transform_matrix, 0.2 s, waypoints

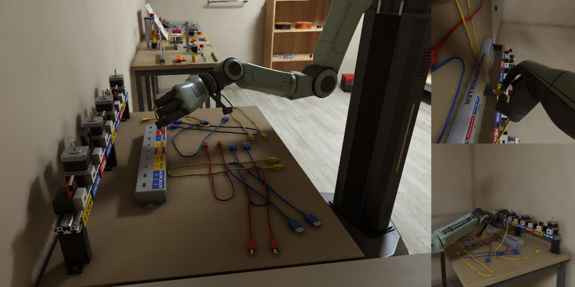R 781 44 93, 82 -30 -49, 46 85 25, 0, tips 23 42 129, 28 68 131, 8 54 76, -14 52 67. Base. Camera 979 885 434, -37 -82 -43, -91 41 -1
matrix: -0.347 0.462 0.816 0.781 0.429 0.852 -0.300 0.044 -0.834 0.246 -0.494 0.093; gripper: 0.000; thumb: 0.023 0.042 0.129; index: 0.028 0.068 0.131; middle: 0.008 0.054 0.076; ring: -0.014 0.052 0.067
base: 0.000 0.000 0.000

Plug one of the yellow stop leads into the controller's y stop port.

matrix: -0.348 0.344 0.872 0.793 0.267 0.928 -0.259 0.047 -0.899 0.143 -0.414 0.090; thumb: 0.026 0.058 0.121; index: 0.027 0.052 0.121; middle: 0.008 0.054 0.075; ring: -0.013 0.051 0.067
